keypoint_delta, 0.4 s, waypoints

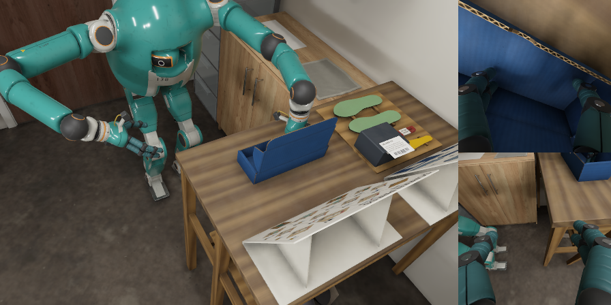R -201 801 762, 75 53 39, 45 1 -89, 116, tips 0 -67 146, 12 66 147, -12 66 147. L 266 832 764, 6 100 -6, 62 1 78, 118, tips 0 69 146, 12 -66 147, -12 -67 147. Base. Camera 1716, 5 74 67, 100 -7 0

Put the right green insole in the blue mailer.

R500500499502500497498500505i500500500m500500500 L505430532485501476516501521t500489500i500517500m500517500 B499500500
